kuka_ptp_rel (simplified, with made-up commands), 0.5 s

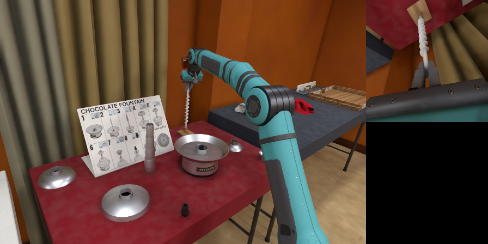R joints 5 29 58 0 64 0, 1043 -94 279, 46 -4 -89, 9 100 0, 8. Camera -94 521 637, 81 -43 -40, -44 -89 5

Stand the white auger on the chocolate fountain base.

PTP_REL {A1 -0.33, A2 -2.01, A3 -6.08, A4 0.24, A5 8.22, A6 -0.45}
GRIP(0.0)
